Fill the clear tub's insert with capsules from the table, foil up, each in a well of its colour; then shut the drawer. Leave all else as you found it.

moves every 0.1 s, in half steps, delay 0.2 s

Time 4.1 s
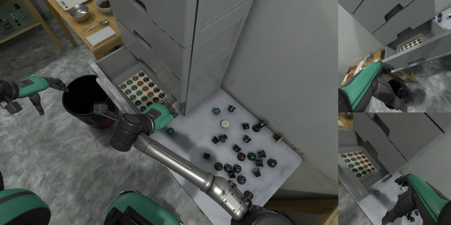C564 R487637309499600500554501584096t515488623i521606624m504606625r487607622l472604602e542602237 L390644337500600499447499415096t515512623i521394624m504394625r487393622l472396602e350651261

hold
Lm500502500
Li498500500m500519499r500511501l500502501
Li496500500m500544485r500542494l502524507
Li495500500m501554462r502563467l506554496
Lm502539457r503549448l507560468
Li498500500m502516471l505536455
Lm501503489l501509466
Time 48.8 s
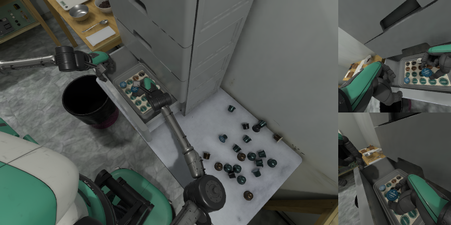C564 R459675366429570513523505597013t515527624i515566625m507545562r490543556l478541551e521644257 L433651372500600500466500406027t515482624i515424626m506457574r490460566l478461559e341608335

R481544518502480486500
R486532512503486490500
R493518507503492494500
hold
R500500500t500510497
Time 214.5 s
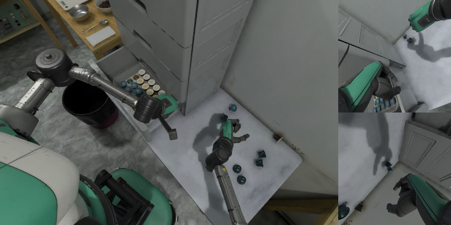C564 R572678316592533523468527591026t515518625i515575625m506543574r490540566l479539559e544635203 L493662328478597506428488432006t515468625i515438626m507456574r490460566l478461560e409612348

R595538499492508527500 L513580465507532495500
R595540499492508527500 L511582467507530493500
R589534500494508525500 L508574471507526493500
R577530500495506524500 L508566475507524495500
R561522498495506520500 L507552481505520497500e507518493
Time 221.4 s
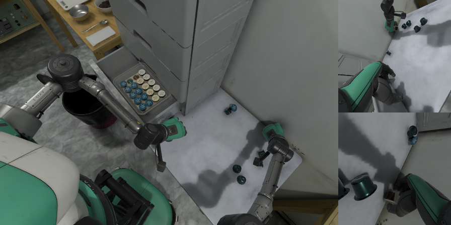C564 R619702316572569507469524592026t515518625i515575625m506543574r490540566l479539559e541634232 L501675314487595528405496469032t515486625i515420626m506456574r490460566l479461560e416616345

R502500498500500500500i499489500 L507432507507498509500e517462492
Rt500505500i500495500 L507434507505500511500e515464492
R502500500t501500500 L507434507505500511500e517464490
Rt501505498i501494498m500500499r500500499l500500499 L507434505507500509500e518462488
R500494500t501510497i501490497m500500497r500500497l500500497 L507434507507498509500
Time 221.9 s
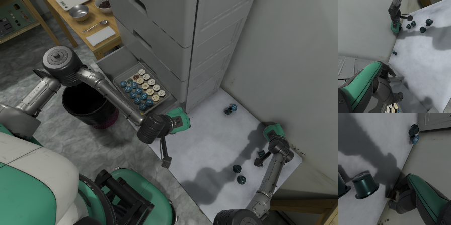C564 R620703316572569507468524592012t515528625i515567626m506543574r490540566l479539559e540635235 L502657316479592532406489468033t515486625i515420626m506456574r490460567l479461560e420606344

R500484500t501511497i502490497l501500497 L509432507507498509500
R500472500t500509498i501491498m500500497r500500497 L507436507507500509500
R500458500t500505499i501495499m500500497r500500497l501501498 L505440505505500509500
R484454500501498496500i500496499m500500497l500500498 L505446505505500509500
R454458500504496486500t500504499m500500497r500501498l500500498 L503454505505500507500
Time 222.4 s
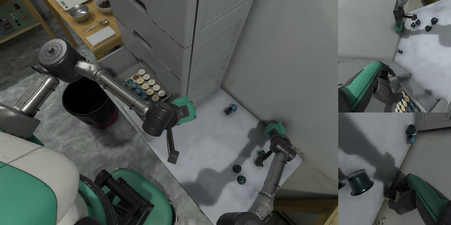C564 R620699316572569507469524592011t515528624i515566625m506543570r490540562l479539556e541634233 L504639318471588538407484467033t515486625i515420626m506456575r490460567l479461560e424597341

R425466500505492480500t500505499i500495499l500501499e526474417 L504462503503500505500
R405464501507488477500t500506499i500494499m500501498r499501498l500501499e515484419 L504468503503498505500
R396458504509488475500t500507498i501492498m500501498l500501499 L502476502
R395454504510488473500t500508498i501491498m500501498r500501498l500501498
R395454504508488471500t501509498i502490497m500501498r500501498
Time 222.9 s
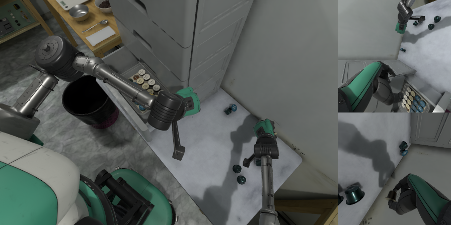C564 R603688317581556515466525591012t515528624i515566625m506544566r490541559l479541553e546628216 L505628319466585540408479465033t515486625i515420626m506456575r490460567l479461560e427591337

R396452504508488471500t501510498i502489497m500501498
R398454504510488471500r500501498
R399456502510490471500m500500499l500500499
R401456502508490471500
R398454504508488471500
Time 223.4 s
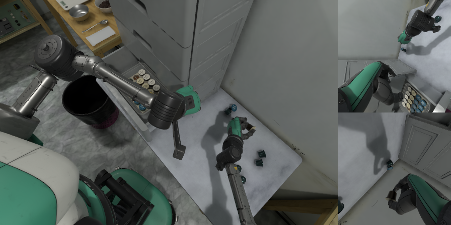C564 R579676319590534527463527589012t515528624i516565625m506545564r490542557l478541552e545631203 L505628319466585540409480465033t515486625i515420626m506456575r490460567l479461560e428590337

R398456504508488471500e495514507
R398456504510490471500e496516514
R400456504510490471500
R400458504508488471500
R400456504508488471500 L500498500
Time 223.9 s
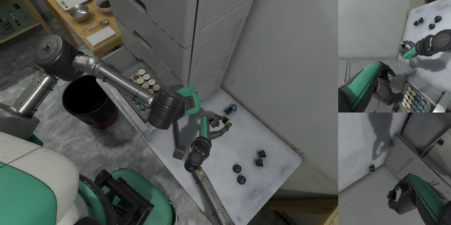C564 R549662321592504540461530587012t515528624i516565625m506545563r490543556l478541551e543635203 L505628319466585540408480465033t515486625i515420626m506456575r490460567l479461560e428590337

R400454504508488471500
R400456504508488471500
R401456502508488471500t501509498i501492498e486524544
R407454503510490471500t501508498i501493498e486520546
R415454504510490473500t500504499i500496499r499500501l500500501e486518546
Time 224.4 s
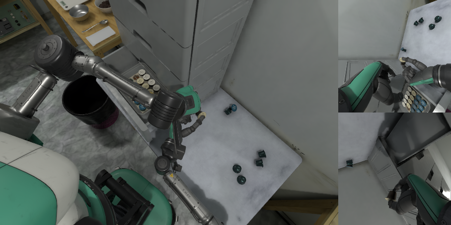C564 R522649322584478549460535585012t515528624i516565625m506545563r490543556l478541551e540643211 L505628319466585540408480465033t515486625i515420626m506456575r490460567l479461560e428590337

R427460502507490477500m500499502r500500502
R441468500504492482500r500499502l501499502
R462478501504496488500m500499503r500499502
R482488502503498494500
hold
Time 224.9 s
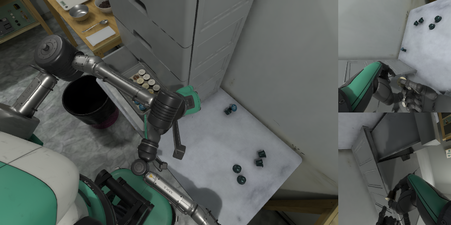C564 R502638323573458554460538584012t515528624i515566625m506544565r490542558l478541552e537647222 L505628319466585540408480465033t515486625i515420626m506456574r490460567l479461560e428590337

hold
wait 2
L493514507508502503500t500497500i500502500
L488530513515502508500i500503500m500500499r500500499
L486532514515502508500t500492499i500508499m500500498r500500498l500500498e500500500
L490526511513502506500t500496500i500504500m500501500r500500499l499500500e496496501
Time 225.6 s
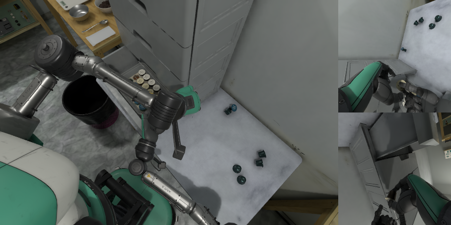C564 R500637324572456554461538584012t515528624i515566625m506544566r490542559l479540553e536648224 L504629320465584542408480465032t515485625i515421626m506456575r490460567l479461560e427590337

L493518507510502503500t500492500i500507500m500500501r500500501l500500501
L495512503506500503500t500490500i500511500r500500501l500500501
Lt500495500i500507500
Rt500503499i501497499l500500501 Lt500497499i500504499m500500499r500500499l500500499
Rt500501500i500499500l500500501 Lt501493498i501507498m500500497r500500497l501500497
